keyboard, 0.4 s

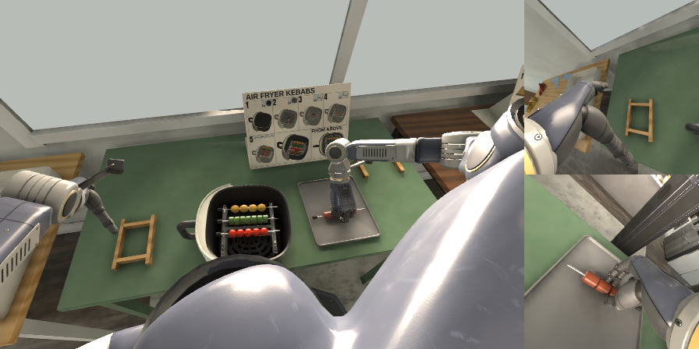R 278 749 395, 1 100 0, 19 0 -98, 21, tips 15 27 124, 24 63 126, 6 63 125, -10 40 65, -21 39 59. L -385 500 272, 0 100 0, 69 0 -73, 96, tips 17 31 114, 23 -122 116, 4 -123 122, -14 -122 116, -34 -117 93. Base. Camera 1573, 0 80 60, 100 0 0

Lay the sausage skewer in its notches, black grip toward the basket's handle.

R> r5 x16 thumb 0 4 -1 index 0 -2 -1 middle 0 -3 -1 ring 0 0 -3 little 0 0 -2
